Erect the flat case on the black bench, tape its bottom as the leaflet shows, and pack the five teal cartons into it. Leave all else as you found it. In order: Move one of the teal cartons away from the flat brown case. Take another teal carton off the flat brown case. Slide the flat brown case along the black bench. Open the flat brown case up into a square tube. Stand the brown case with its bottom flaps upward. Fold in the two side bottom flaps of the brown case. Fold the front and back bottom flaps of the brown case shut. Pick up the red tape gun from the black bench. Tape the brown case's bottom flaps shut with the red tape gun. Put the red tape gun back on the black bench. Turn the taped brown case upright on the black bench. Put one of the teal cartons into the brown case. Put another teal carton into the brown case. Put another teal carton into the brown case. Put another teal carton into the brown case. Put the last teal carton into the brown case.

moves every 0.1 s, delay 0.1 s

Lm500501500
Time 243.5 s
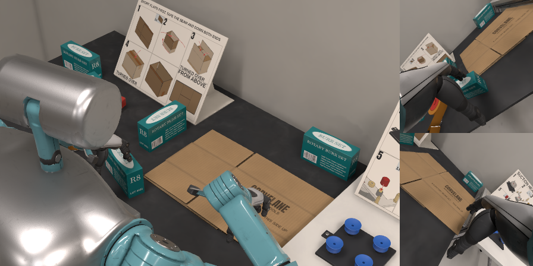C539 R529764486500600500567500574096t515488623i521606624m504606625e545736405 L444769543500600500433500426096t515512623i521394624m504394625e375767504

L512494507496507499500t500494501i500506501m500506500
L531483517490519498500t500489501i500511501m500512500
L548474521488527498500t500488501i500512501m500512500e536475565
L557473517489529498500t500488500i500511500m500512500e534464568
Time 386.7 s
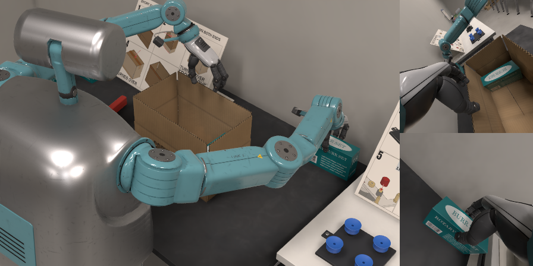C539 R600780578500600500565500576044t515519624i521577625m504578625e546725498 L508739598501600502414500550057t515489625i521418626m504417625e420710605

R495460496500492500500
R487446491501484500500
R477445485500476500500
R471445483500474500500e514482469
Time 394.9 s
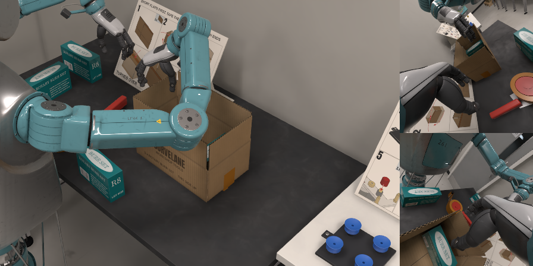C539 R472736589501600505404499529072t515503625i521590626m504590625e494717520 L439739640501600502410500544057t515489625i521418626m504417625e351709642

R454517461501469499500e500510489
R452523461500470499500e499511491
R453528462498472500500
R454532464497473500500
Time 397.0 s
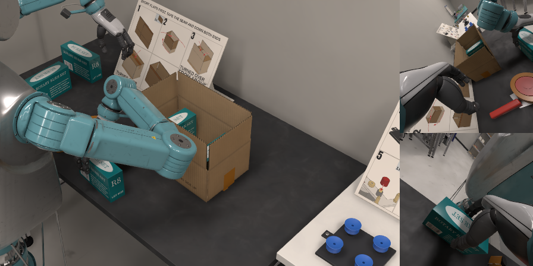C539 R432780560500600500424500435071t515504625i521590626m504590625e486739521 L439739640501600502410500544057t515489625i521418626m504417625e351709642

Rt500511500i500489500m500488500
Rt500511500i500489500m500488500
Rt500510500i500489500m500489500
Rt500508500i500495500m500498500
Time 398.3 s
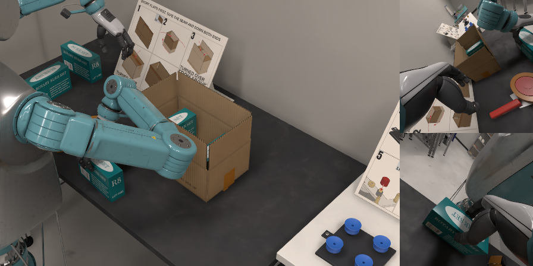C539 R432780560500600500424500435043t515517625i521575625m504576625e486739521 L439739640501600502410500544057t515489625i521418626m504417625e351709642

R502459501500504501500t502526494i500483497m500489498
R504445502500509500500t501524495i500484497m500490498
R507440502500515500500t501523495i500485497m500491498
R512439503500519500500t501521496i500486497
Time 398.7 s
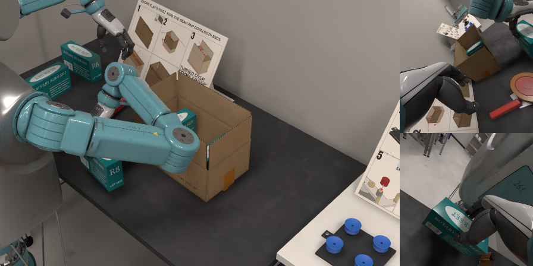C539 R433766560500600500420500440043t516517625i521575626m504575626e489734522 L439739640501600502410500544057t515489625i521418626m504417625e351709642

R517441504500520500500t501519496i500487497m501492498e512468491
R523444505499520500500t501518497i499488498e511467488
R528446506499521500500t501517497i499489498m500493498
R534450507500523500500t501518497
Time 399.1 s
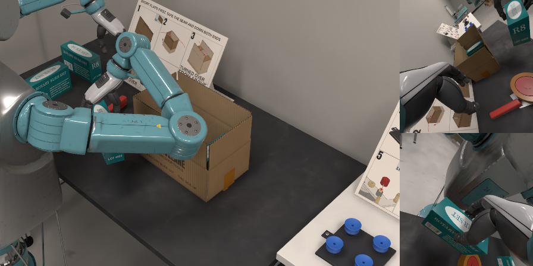C539 R440741562500600500406500465044t515516625i521575625m504575626e494720518 L439739640501600502410500544057t515489625i521418626m504417625e351709642

R539454509500524500500t501519496i500488498m500492498
R545460512500525500500
R549467515500526500500
R552476518500527500500t501521496i499487497
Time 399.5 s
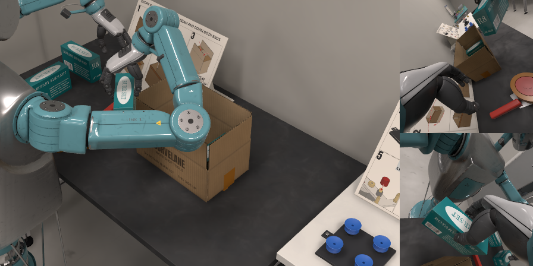C539 R457721565500600500400500499044t516516624i521575626m504575626e496710512 L439739640501600502410500544057t515489625i521418626m504417625e351709642

R554484521500528499500t501522496i499486497
R553494526500529499500t501523495m500491498e500492499
R551505530500530499500e500494502
R546516535500530499500
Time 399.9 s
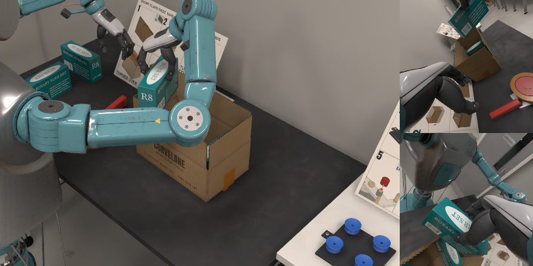C539 R482714575499600500410499544044t515516624i521575625m504575626e496706511 L439739640501600502410500544057t515489625i521418626m504417625e351709642

R538523535500527499500
R522518524500517498500
R508508510
Rt501522496
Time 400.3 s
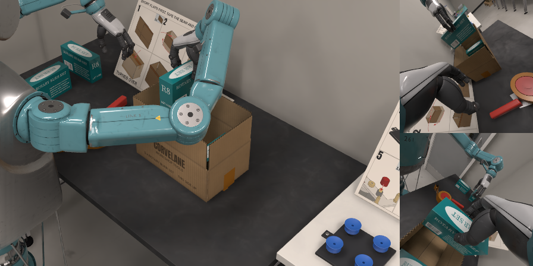C539 R495721586499600500428499569044t515516624i521575625m504575626e496707513 L439740641501600502410500544057t515489625i521418626m504417625e351709642

R499500500
hold
hold
R500516500501500500500t501521496i500487498m500492498
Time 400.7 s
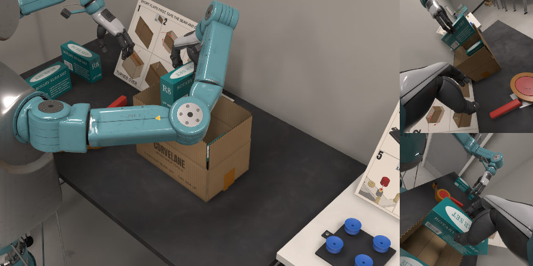C539 R495722586500600500428500570044t515516624i521575625m504575626e496707513 L439739640501600502410500544057t515489625i521418626m504417625e351709642

R500534500
R501544500
R501545500
R500545500t501520496i500488497e499513488
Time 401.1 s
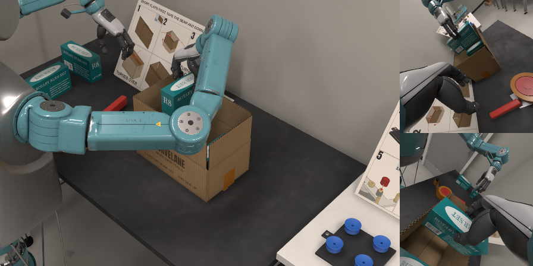C539 R495733586500600501428499570044t515516624i521575626m504575626e496712510 L439740640501600502410500544057t515489625i521418626m504417625e351709642

R499545500t501519497m501493498
R499545500
R500545500t501520496
R499544500t502522496i499488498m500492498
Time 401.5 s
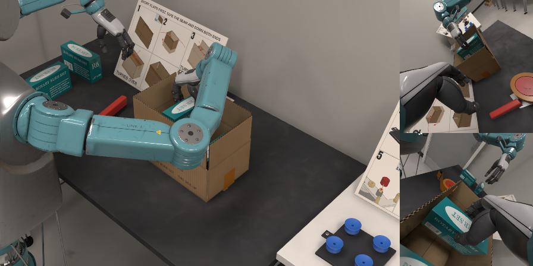C539 R495753587500600501428500570044t515516625i522574625m504575626e495719506 L439739640501600502410500544057t515489625i521418626m504417625e351709642

R497540502t502523495i499487497
R490526509
R484512516
R483503518
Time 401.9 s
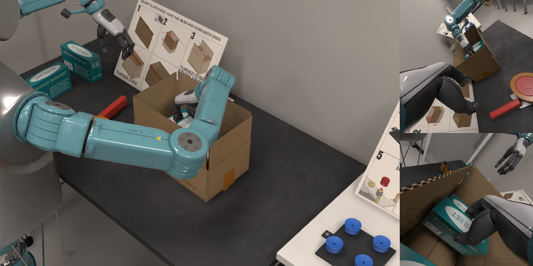C539 R493770589500600501428499570044t516516624i521575625m504575626e494726507 L439739640501600502410500544057t515489625i521418626m504417625e351709642

R484499516
R484498516
R485498515
R490498509
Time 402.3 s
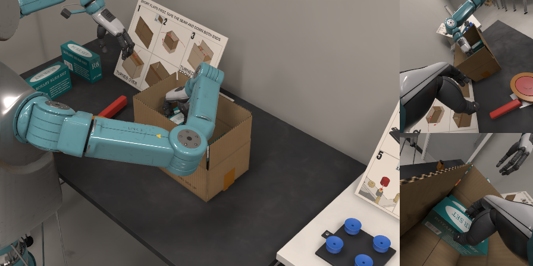C539 R486770596500600500428500570044t516516624i521575625m504575626e493727513 L439739640501600502410500544057t515489625i521418626m504417625e351709642

R497499502
R507501493
R513504487e502496488
R512510488
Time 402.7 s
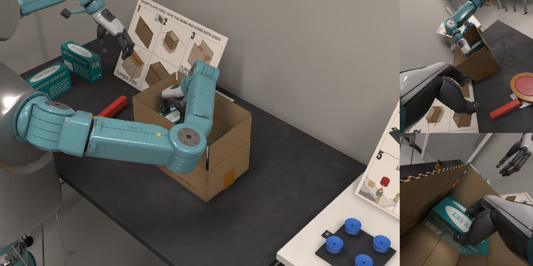C539 R485771597500600501428500570044t516516624i521575625m504575626e493727513 L439739640501600502410500544057t515489625i521418626m504417625e351709642

R507514493
R503515497
R501512499t500517497i500490498m500494498
R500507499t500506500i500497500m500498500
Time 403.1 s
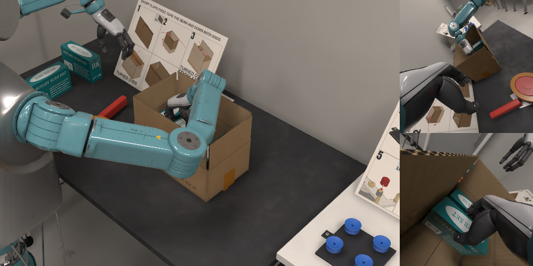C539 R489777593500600501428499570044t516516624i521575625m504575626e492728510 L439740640501600502410500544057t515489625i521418626m504417625e351709642

Rt500499500i500501500m500501500
R500500500t500499500i500502500m500502500
Rt500499500i500502500m500503500
R500500499t500499500i500502500m500503500
Rt500496500i500505500m500508500
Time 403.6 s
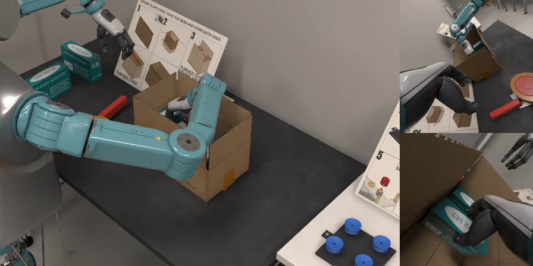C539 R489778593500600501428499570049t516513625i521577625m504576626e492729509 L439739640501600502410500544057t515489625i521418626m504417625e351709642

R500500500i500505500m500508500
Rt499498499m500508499
Rm500507499
Rt499502500m500507500
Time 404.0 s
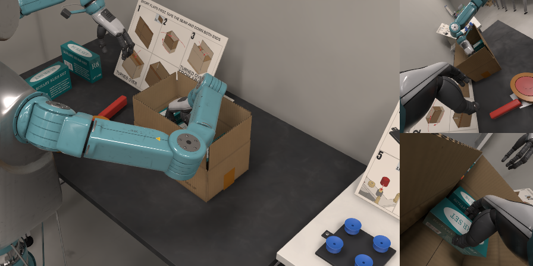C539 R490778592500600501428500570057t516509624i521582625m504580625e492729509 L439739640501600502410500544057t515489625i521418626m504417625e351709642

Rm500507500
hold
hold
Rm500505501
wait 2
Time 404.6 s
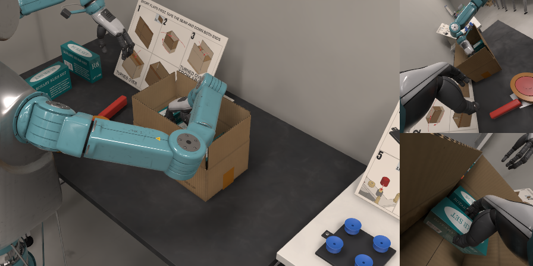C539 R489778592500600501428500570057t515511624i521582625m504584625e492729509 L439739640501600502410500544057t515489625i521418626m504417625e351709642

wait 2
R500477500
R501454499m500503500
R501443499m500499500
R500444499m500496500
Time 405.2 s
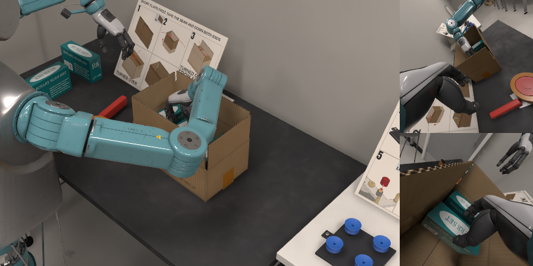C539 R490769592500600501428499570058t515511624i521582625m504587626e493725509 L439739640501600502410500544057t515489625i521418626m504417625e351709642

R501444500e505477506
R500447500 L497500500t500503500i500496500m500497500
R500463500 L480497501500504501500t500509500i500491500m500492500
R500480500500500500500 L460496503500507502500
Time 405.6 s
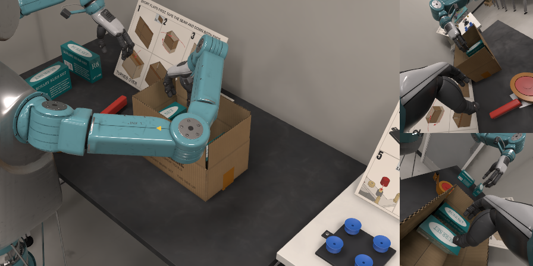C539 R490745592500600501428500570057t515511624i521582625m504583626e495716511 L439739640501600502410500544058t515489625i521417626m504416625e350710642

R500492500 L447502510500507501500
L441512517500506501500
L440518521499505501500e447512506
L441522523499504501500e449511502
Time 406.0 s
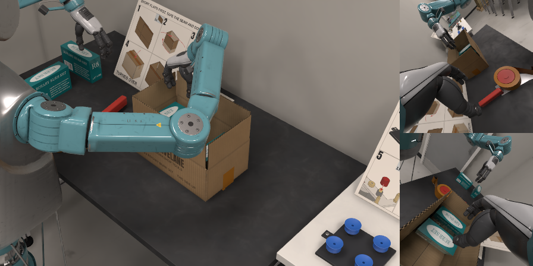C539 R490740592500600501428499570056t515511624i521582625m504583626e496715512 L419741645500600503415498552073t515497625i521409626m504409625e334713647

L442524525499504501500e451512498
L444527526499504501500e457511496
L447530527499504501500e461511493
L450532528499504500500e467509492
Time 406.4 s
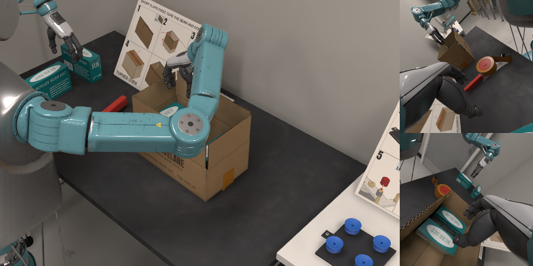C539 R490740592500600501428499570056t515511624i521582625m504583626e496715512 L392752657499600501418499558074t515498625i521409626m504409625e309719646

L457537530499505500500
L466540530499505500500
L481527519
L493510507
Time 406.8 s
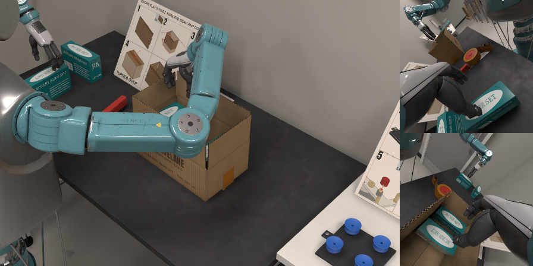C539 R490740592500600501428499570056t515511624i521582625m504583626e496715512 L375767669500600499422500563074t515498625i521409626m504409625e304723644

hold
hold
hold
hold
hold
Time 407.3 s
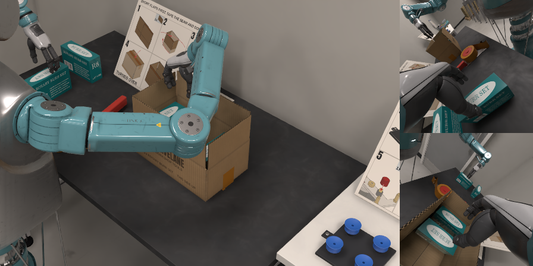C539 R490740592500600501428500570056t515511624i521582625m504583626e496715512 L375768669500600500422500563074t515498625i521409626m504409625e304723644

L501500500
hold
L501500500
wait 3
L499514500500501500500
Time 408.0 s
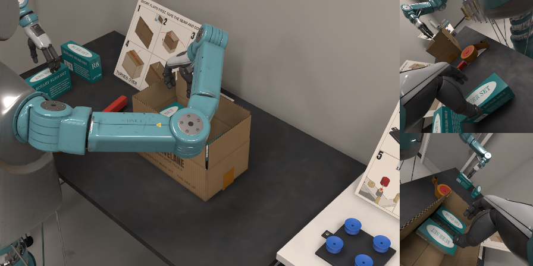C539 R490740592500600501428500570056t515511624i521582625m504583626e496715512 L375768669500600500422500563074t515498625i521409626m504409625e304723644

L498527501
L498529501
L499522501
R500500500 L500512500
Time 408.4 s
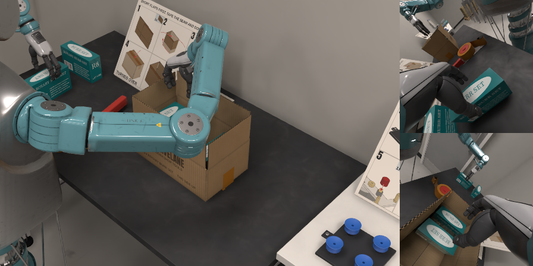C539 R490740592500600501428500570056t515511624i521582625m504583626e496715512 L375778670500600500423500564074t515498625i521409626m504409625e305728643

hold
L500500500
Lt500499500i500502500m500503500
Lt500493500i500507500m500508500
Lt500489500i500511500m500512500
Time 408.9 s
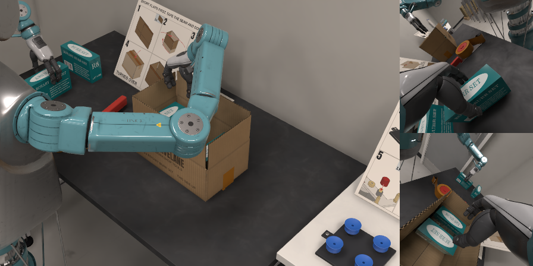C539 R490740592500600501428500570056t515511624i521582625m504583626e496715512 L375780670500600500423500564073t515498625i521409626m504409625e305728643

Lt500489500i500511500m500512500
Lt500490500i500511500m500511500
Lt500491500i500505500m500505500
Lt500503500i500505500m501500500
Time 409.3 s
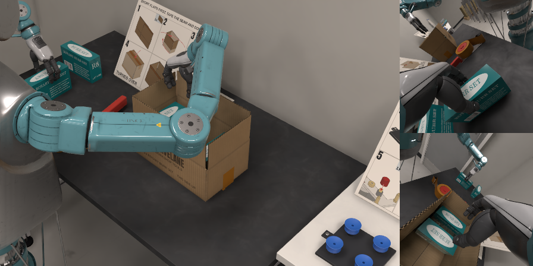C539 R490740592500600501428500570056t515511624i521582625m504583626e496715512 L375780670500600500423500564049t515486625i521422626m504423625e305728643

Lt501493499i500506499m501503499
Lt501482497i500512498m500507498
Lt502472494i500516496m500510497
hold
Lt502472493i499519495m500512497
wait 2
L501478499t502473494i500518496
L502457497500499499500t502475495i500517497m501510498
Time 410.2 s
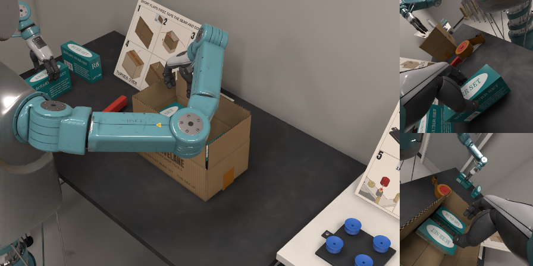C539 R490740592500600501428500570056t515511624i521582625m504583626e496715512 L375780670500600500423500564043t515484624i520426625m504426625e305728643

L508443493500497499500t502476495i500516497e494477505
L514440489500495500500t501478496i500514497m500509498
L522441485500495500500t501480496i500513497m500508498
L529445483500495500500t501482497i500512497
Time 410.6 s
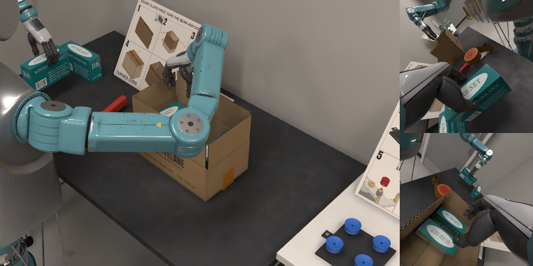C539 R490740592500600501428500570056t515511624i521582625m504583626e496715512 L378759667500600500420500561044t515485624i521426626m504426626e303720645

L534449481500495500500t501483497i500511498m500507498
L538451481499495500500i499510498
L541454480499495500500t501482497i499511498e533478506
L544458479500494500500t501480497i499512498m500508498e536475504
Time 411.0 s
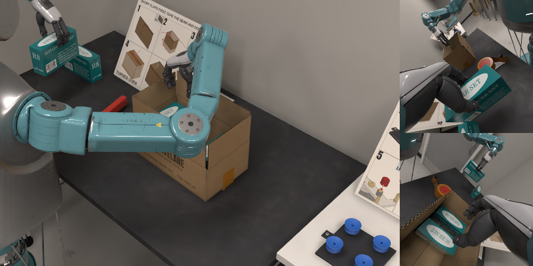C539 R490740592500600501428500570056t515511624i521582625m504583626e496715512 L393735658500600500416500554044t515485624i521426626m504426626e316710648

L546465477500492500500t501479496i500513497
L545473478500491499500
L529486486500494499500
L510495495t501480497
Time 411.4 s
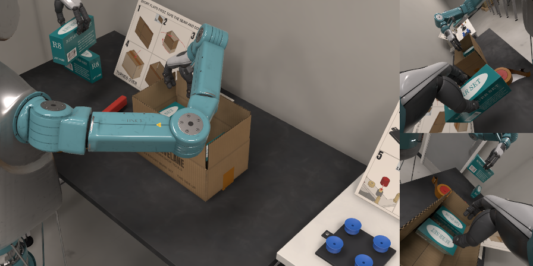C539 R490740592500600501428500570056t515511624i521582625m504583626e496715512 L412722649500600500410500544044t515485624i521426625m504426626e330703648

L500499500
hold
L500499500t501478496
B500497498
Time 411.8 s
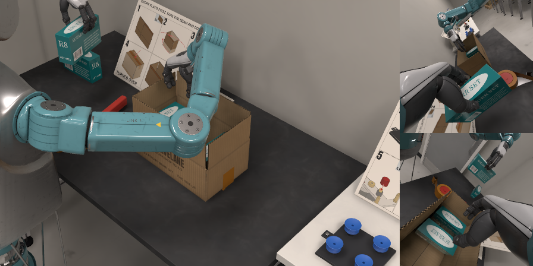C539 R490740592500600501428500570056t515511624i521582625m504583626e496715512 L413721648500600500410500544044t515486624i521427625m504426625e330703648

B500489493
B500477485
B500465478
B500454471
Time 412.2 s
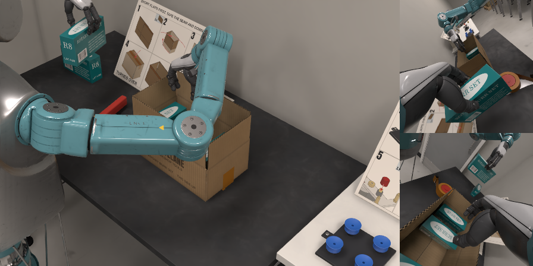C539 R495740587501600501430500571056t515511624i521582625m504583626e499715506 L419722645501600500411501546044t515485624i521427625m504426625e336703646

B499446466
B499441463
B499438461
B499437460
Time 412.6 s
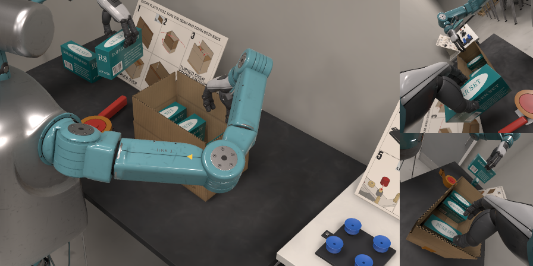C539 R520740559500600501438500578056t515511624i521582625m504583626e516715479 L450721625500600500416500554044t515485624i521427625m504426625e368703635

B499439460
B499443463
B499449467
B499457473
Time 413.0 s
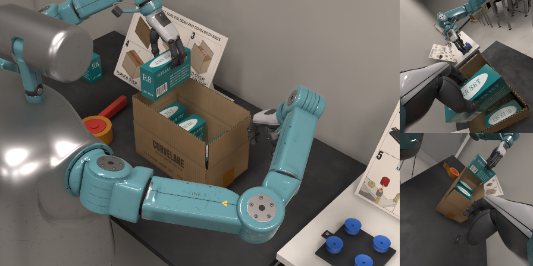C539 R545740523500600501448499585056t515511624i521582625m504583626e531715445 L484721597500600500423500564044t515485624i521427625m504426625e403703617

B500467479
B500479486
B500491494
hold
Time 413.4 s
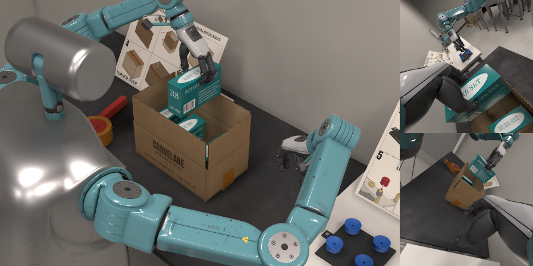C539 R558740502500600501453499589056t515511624i521582625m504583626e538715424 L502721579500600500428500569044t515485624i521427625m504426625e422703605

hold
hold
hold
hold
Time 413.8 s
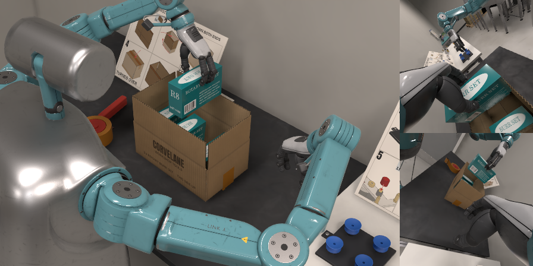C539 R557740502500600501454500589056t515511624i521582625m504583626e538715424 L501721580500600500428500569044t515485624i521427625m504426625e422703605

hold
L500518500501500499500
L500537499502501499500
L499548499
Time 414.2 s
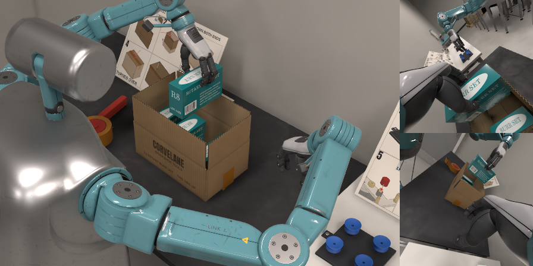C539 R557740502500600501454500589056t515511624i521582625m504583626e538715424 L502724579501600500428500569044t515485624i521427625m504426625e422705605

L499548500
L499549500
L500550500e492522499
L500550499e493521498
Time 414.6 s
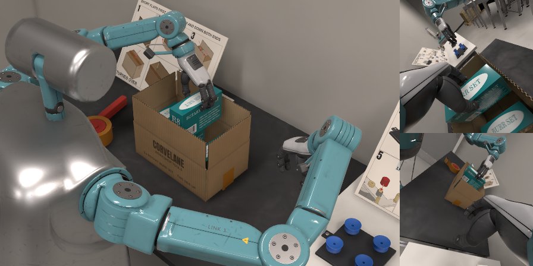C539 R557740502500600501454500589056t515511624i521582625m504583626e538715424 L501748579501600501429500570044t515485624i521427625m504426625e417718605

L499548500e493521497
L496542503e492519498
L493534508
L489519512
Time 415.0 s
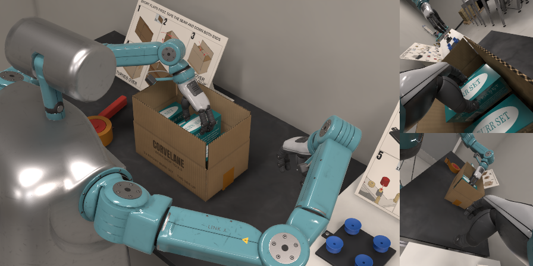C539 R557740502500600501454500589056t515511624i521582625m504583626e538715424 L501765580501600501429500570044t515485624i521427625m504426626e415725605

L485506514
L484499516
L485498515
L490499510t502478496m500509497
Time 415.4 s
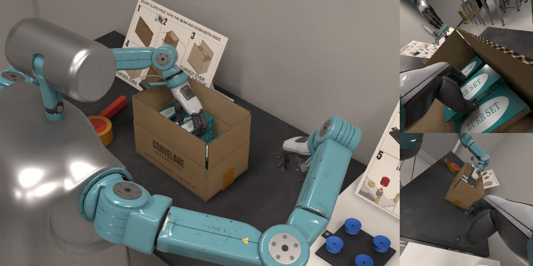C539 R557740502500600501454499589056t515511624i521582625m504583626e538715424 L495770586502600501429500570044t515485624i521427625m504426625e407727606

L497499502
L507499492
L515499485
L519498480
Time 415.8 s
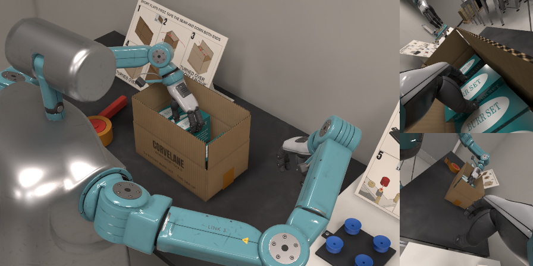C539 R557740502500600501454500589056t515511624i521582625m504583626e538715424 L494770587501600501429500570044t516486624i521427625m504426625e408727606

L520498480t501477495i499513497
L520499480
L519499481e519498494
L517499482t501477496e517497494
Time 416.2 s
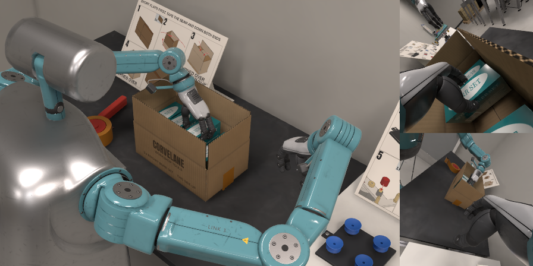C539 R557740502500600501454500589056t515511624i521582625m504583626e538715424 L502770579501600502429500570044t516485624i521427625m504427625e416728603

L515498485
L514498486
L513499486
L508499491t500478496
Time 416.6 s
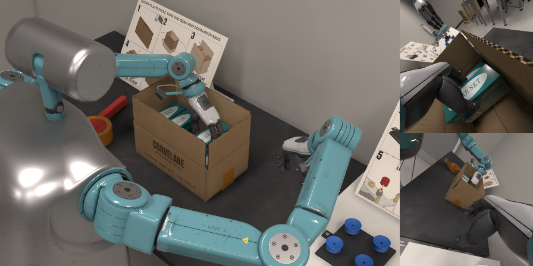C539 R557740502501600501454500589056t515511624i521582625m504583626e538715424 L509770572501600502428500570044t516485624i520427625m504427625e423727600

L502499498
L494501506
L488504512t501476496m501508498
L488510512
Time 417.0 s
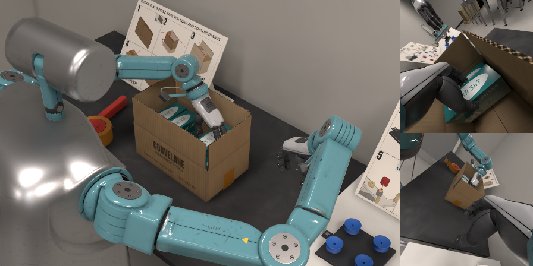C539 R557740502500600501454500589056t515511624i521582625m504583626e538715424 L510771570501600502429500570044t515486624i520427625m504427625e424727600

L492514508
L497515503
L499513501t500483497i500510498m500507498
L499508500t500494500i500503500m500502500
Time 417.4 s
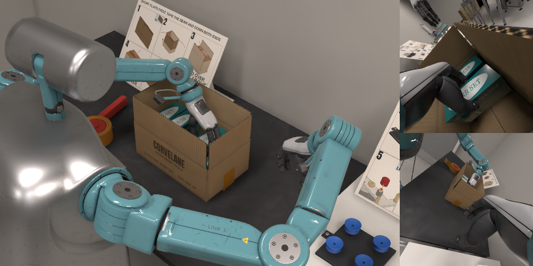C539 R557740502500600501454500589056t515511624i521582625m504583626e538715424 L506776574502600501429501570044t515486625i521427625m504427625e420730601

Lt500501500i500499500m500499500
Li500498500m500498500
Lt500500499i500498500m500497500
Lt500500499i500497500m500495500
